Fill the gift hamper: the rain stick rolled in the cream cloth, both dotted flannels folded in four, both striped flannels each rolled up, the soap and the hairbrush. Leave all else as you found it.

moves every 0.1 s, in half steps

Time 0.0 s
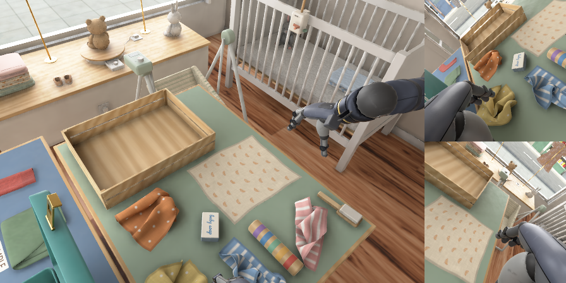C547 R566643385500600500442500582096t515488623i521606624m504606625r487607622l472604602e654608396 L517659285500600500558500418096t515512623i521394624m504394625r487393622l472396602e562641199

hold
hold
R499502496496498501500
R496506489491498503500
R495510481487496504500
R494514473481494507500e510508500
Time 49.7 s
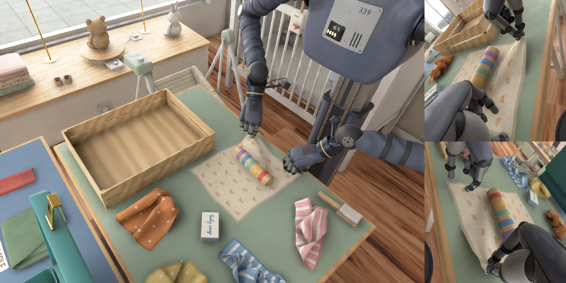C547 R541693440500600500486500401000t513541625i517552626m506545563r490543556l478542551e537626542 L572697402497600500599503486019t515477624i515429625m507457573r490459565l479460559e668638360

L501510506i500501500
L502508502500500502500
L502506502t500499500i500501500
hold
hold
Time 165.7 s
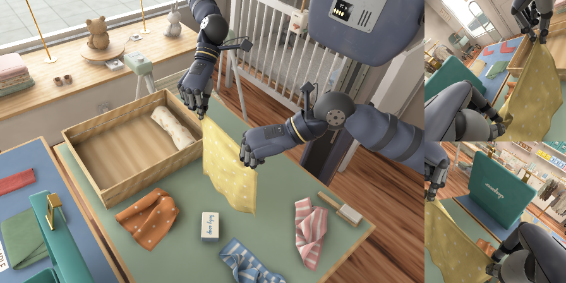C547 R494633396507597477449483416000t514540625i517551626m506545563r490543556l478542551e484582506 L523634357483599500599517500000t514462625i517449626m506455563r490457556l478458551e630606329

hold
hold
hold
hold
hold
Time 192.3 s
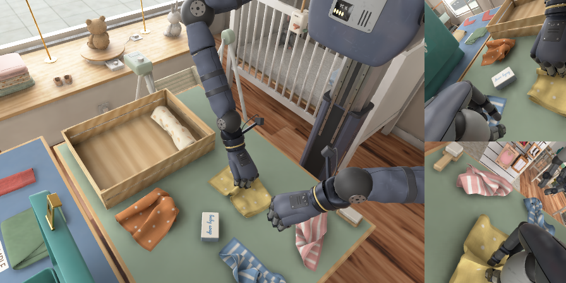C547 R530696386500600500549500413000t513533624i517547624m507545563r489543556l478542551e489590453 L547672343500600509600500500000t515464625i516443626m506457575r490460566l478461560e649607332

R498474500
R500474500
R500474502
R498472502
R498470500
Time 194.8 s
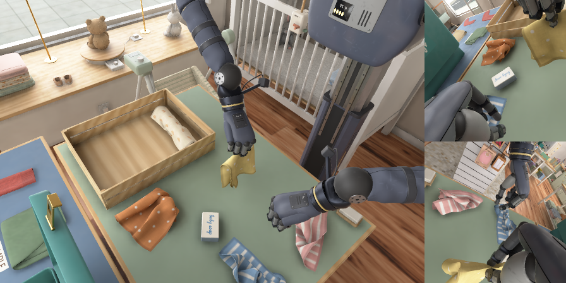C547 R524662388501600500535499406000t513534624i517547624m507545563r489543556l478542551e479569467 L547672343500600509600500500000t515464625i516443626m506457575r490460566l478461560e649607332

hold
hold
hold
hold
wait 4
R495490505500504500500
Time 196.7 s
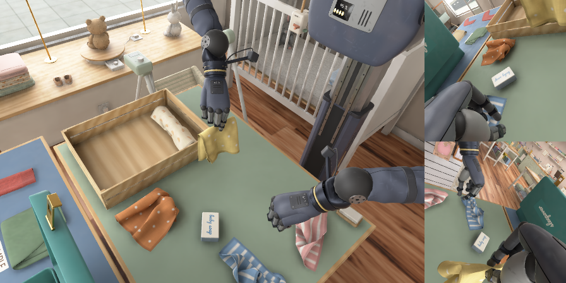C547 R506645398501599490504490401000t513534624i517547624m507545563r489543556l478542551e478566495 L547672343500600509600500500000t515464625i516443626m506457575r490460566l478461560e649606332

R441494527492522501500
R437494526492524501500
R433494525491524503500
R431494527491524503500
R428496529491524503500
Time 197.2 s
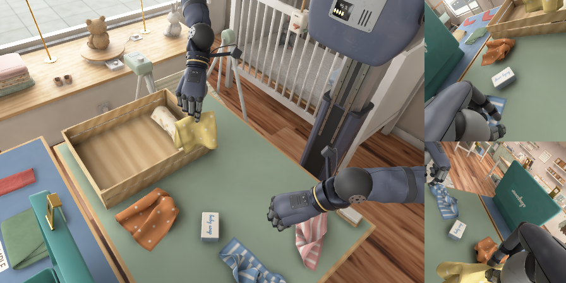C547 R489643404496598482483482403000t513534624i517547624m507545563r489543556l478542551e482568509 L547672343500600509600500500000t515464625i516443626m506457575r490460566l478461560e649606332

R426496528491524503500
R425496526491524503500e512498528
R425496524491524503500e510500524
R425496522491524503500
R427498522491522505500
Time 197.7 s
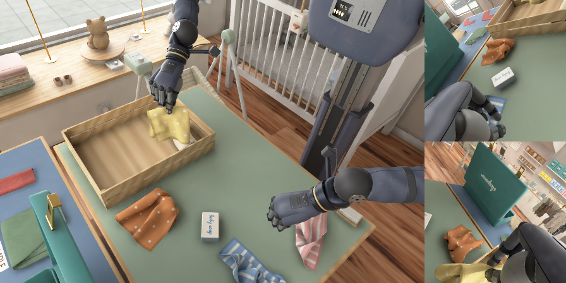C547 R468642411490597476463474411000t513534624i517547624m507545563r489543556l478542551e486569517 L547672343500600509600500500000t515464625i516443626m506457575r490460566l478461560e649607332

R425498522491522505500
R428498521491520505500
R430498517491518505500
R433500515491518507500
R435502514491518507500
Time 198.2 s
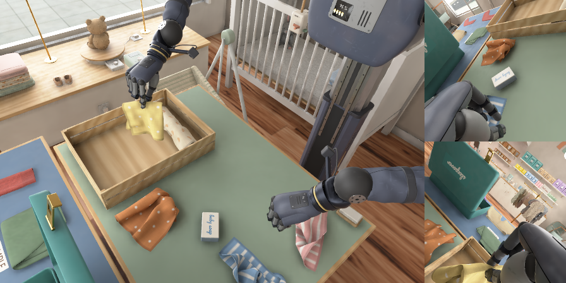C547 R449642416481594471449465421000t514534624i517547624m507545563r489543556l478542551e487573520 L547672343500600509600500500000t515464625i516443626m506457575r490460566l478461560e649607332

R433506513491518507500
R431508513491518507500
R429510513490518509500
R429512511492516511500
R430514509492516511500
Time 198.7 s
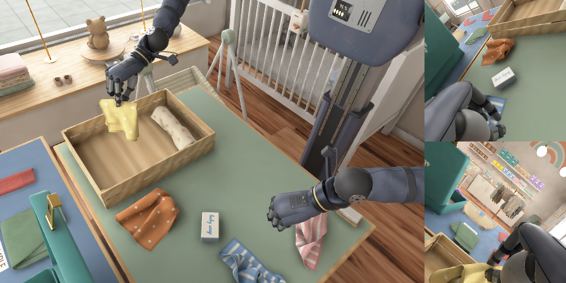C547 R430644419470590467440456433000t514533624i517547624m507545563r489543556l478542551e488580518 L547672343500600509600500500000t515464625i516443626m506457575r490460566l478461560e649607332

R434516507490516509500
R440518506490514509500
R445518503490512511500e508546475
R453520500492510511500e510548473
R460520499492506509500
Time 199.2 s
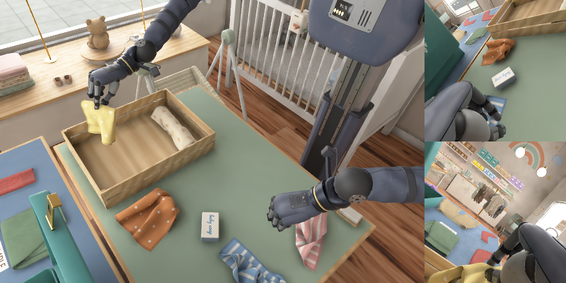C547 R414649420459584464437445445000t514533624i517547624m507545563r489543556l478542551e490592512 L547672343500600509600500500000t515464625i516443626m506457575r490460566l478461560e649607332

R468522497492504509500
R474524496492504509500
R481528495495502507500
R481530495495502507500
R481534495495502507500
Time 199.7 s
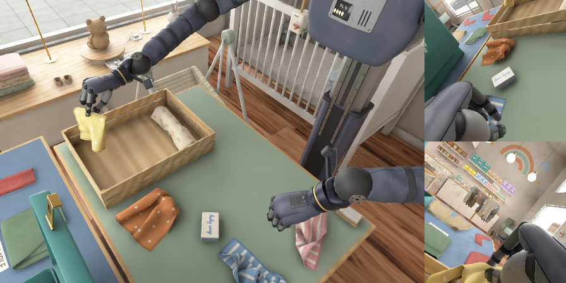C547 R406655418453579460440438449000t514533624i517547624m507545563r489543556l478542551e497609503 L547672343500600509600500500000t515464625i516443626m506457575r490460566l478461560e649607332

R484542497495502507500
R488542500497502508500
R493540503497502506500
R494526501
R496518501497502504500
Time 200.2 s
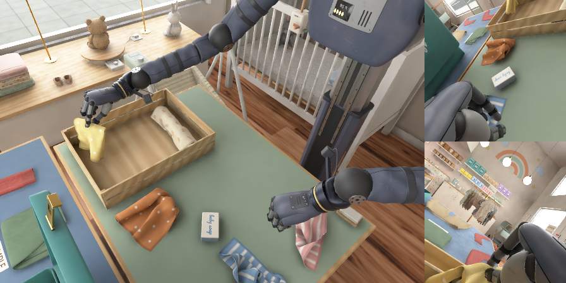C547 R404666418449575458442434452000t514533624i517547624m507545563r489543556l478542551e509624484 L547672343500600509600500500000t515464625i516443626m506457575r490460566l478461560e649607332

R496508501
hold
hold
hold
R500498500
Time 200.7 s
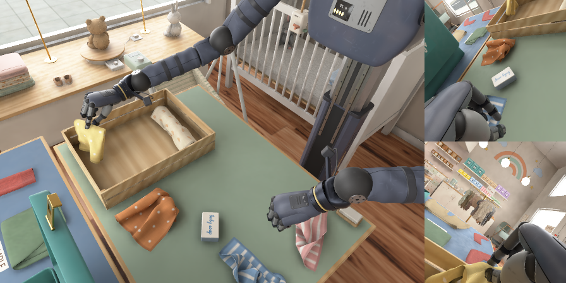C547 R403667418448574458443433453000t514533624i517547624m507545563r489543556l478542551e510625481 L547672343500600509600500500000t515464625i516443626m506457575r490460566l478461560e649607332

hold
hold
hold
hold
hold
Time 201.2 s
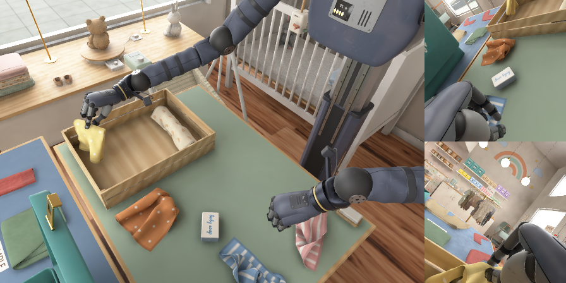C547 R403667418448574458443433453000t514533624i517547624m507545563r489543556l478542551e510625482 L547672343500600509600500500000t515464625i516443626m506457575r490460566l478461560e649607332

hold
hold
hold
hold
R500504500
R502510500498500502500
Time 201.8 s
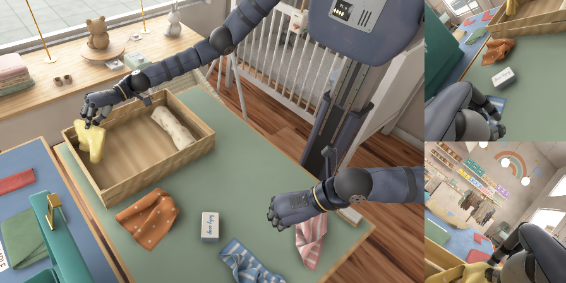C547 R403667418448574458443433453000t514533624i517547624m507545563r489543556l478542551e510625481 L547672343500600509600500500000t515464625i516443626m506457575r490460566l478461560e649607332

R502518500495500503500
R504524501495500503500
R506526503497500504500
R508524503497500504500
R509522506
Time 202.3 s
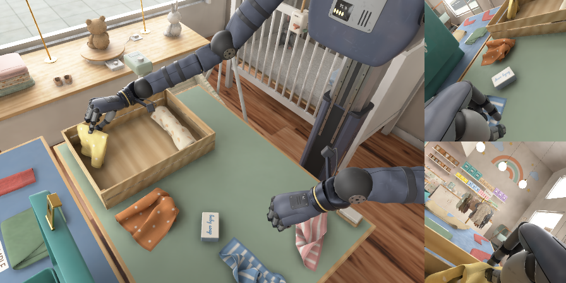C547 R405673418446571455445430455000t514533624i517547624m507545563r489543556l478542551e511625475 L547672343500600509600500500000t515464625i516443626m506457575r490460566l478461560e649607332

R511522508500500502500
R514518512
R518518513
R520516515
R520514515
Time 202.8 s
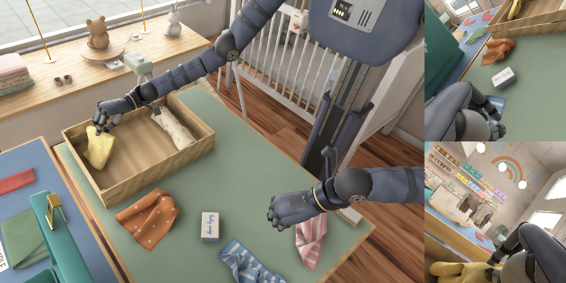C547 R409678422445571456445429455000t514533624i517547624m507545563r489543556l478542551e514627476 L547672343500600509600500500000t515464625i516443626m506457575r490460566l478461560e649607332

R520516515
R518518513
R516518511500500498500
R516518511503500496500
R516520513505500495500
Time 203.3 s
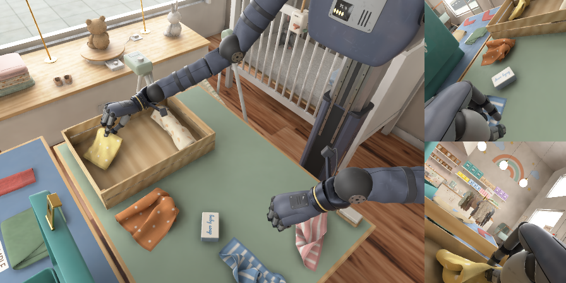C547 R413683425446572456444431454000t514533624i517547624m507545563r489543556l478542551e518630478 L547672343500600509600500500000t515464625i516443626m506457575r490460566l478461560e649607332

R514518512505500495500
R514520512505500495500
R514520510505500495500
R514520510505500493500
R513520510505500493500
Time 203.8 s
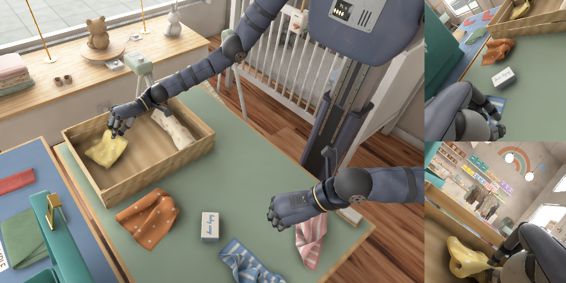C547 R417689428451577460440436451000t514533624i517547624m507545563r489543556l478542551e521632482 L547672343500600509600500500000t515464625i516443626m506457575r490460566l478461560e649607332

R512520512505500493500
R512522512506500491500
R511520510508500491500
R509516506507500493500
R507514505505500493500
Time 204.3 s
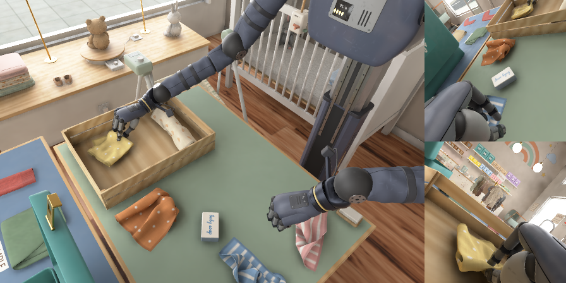C547 R420694431456583465436444447000t514533624i517547624m507545563r489543556l478542551e521632486 L547672343500600509600500500000t515464625i516443626m506457575r490460566l478461560e649607332

R506510503503500494500
R502506502
hold
hold
hold
R502500500497500504500
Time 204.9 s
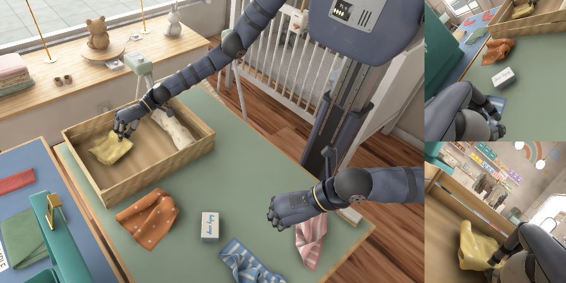C547 R421695431458584465435445447000t514533624i517547624m507545563r489543556l478542551e520631487 L547672343500600509600500500000t515464625i516443626m506457575r490460566l478461560e649607332

R506502503495500507500
R507504505492500509500
R505504507494500509500
R504502503497500506500
hold
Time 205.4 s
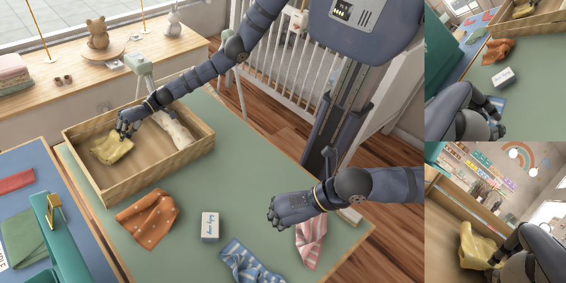C547 R422696432452579462439439450000t514533624i517547624m507545563r489543556l478542551e523633483 L547672343500600509600500500000t515464625i516443626m506457575r490460566l478461560e649607332

hold
Ri504481491
Rt503515495i502490495m500499503r500499502l500499501
R500498502t502503498i499507500m500498507r500498505l501498505
Rt502494500i498519501m500499507r501496507
Rt502492500i498520500m500500506r500498507l501499507
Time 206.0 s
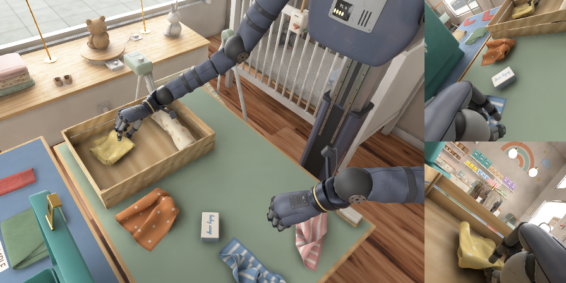C547 R422695432452579462439439450004t515532624i516559625m507543569r490540562l479540555e523633484 L547672343500600509600500500000t515464625i516443626m506457575r490460566l478461560e649607332

Rt500491501i498515501m500500505
Rt499496500i499505500r500501503
Rt500499500
Ri500499500m500500501r500500501
R502500500
R502498500
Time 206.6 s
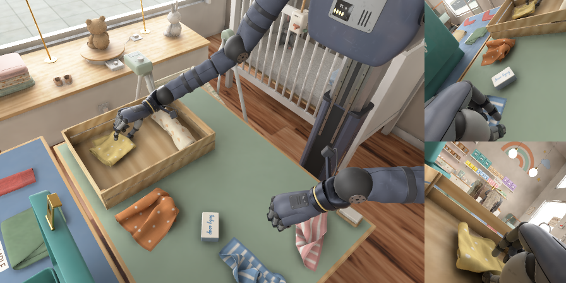C547 R422695432452579462439439450015t515526624i515568625m507543574r490540566l479539559e523633484 L547672343500600509600500500000t515464625i516443626m506457575r490460566l478461560e649607332

hold
hold
R502498500
hold
R500498502
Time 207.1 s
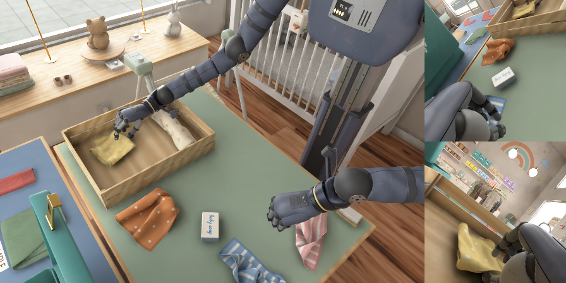C547 R422695432452579461439439450014t515526624i515568625m507543574r490540566l479539559e524633484 L547672343500600509600500500000t515464625i516443626m506457575r490460566l478461560e649607332

hold
hold
hold
R504498503
R507496505
R511494508
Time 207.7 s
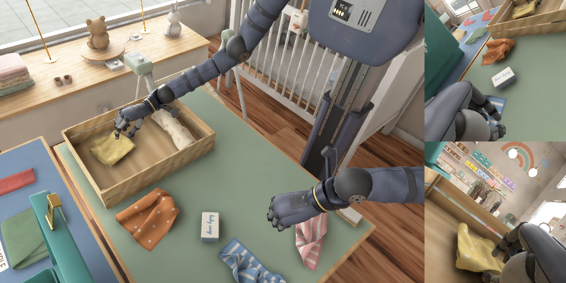C547 R423694433452579461439439450014t515526624i515568625m507543574r490540566l479539559e525634486 L547672343500600509600500500000t515464625i516443626m506457575r490460566l478461560e649607332

R513490510
R514486510
R513484510
R511482508
R507480505
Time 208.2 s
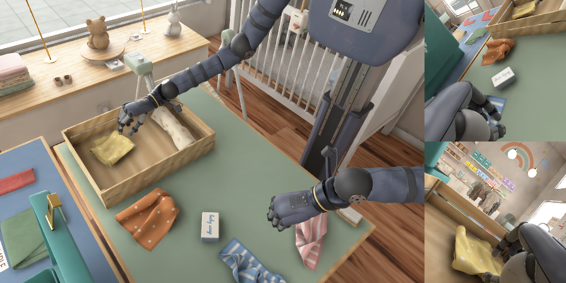C547 R426690435452579462439439450014t515526624i515568625m507543574r490540566l479539559e529635493 L547672343500600509600500500000t515464625i516443626m506457575r490460566l478461560e649607332

R506480503
R502478502
R496474501503498496500
R492470499505498493500
R492472497510496489500
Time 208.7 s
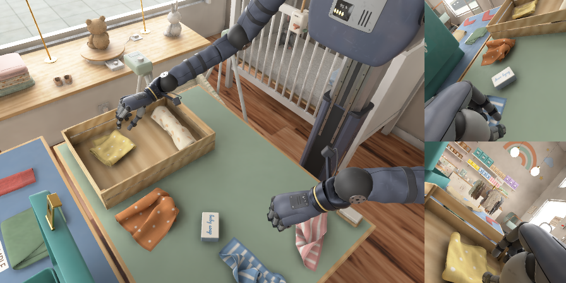C547 R426684435456582463437442447014t515526624i515568625m507543574r490540566l479539559e526632503 L547672343500600509600500500000t515464625i516443626m506457575r490460566l478461560e649607332

R493476493510494487500
R490476496510496487500
R490480496510496486500
R492482499513496484500
R492484501515496484500
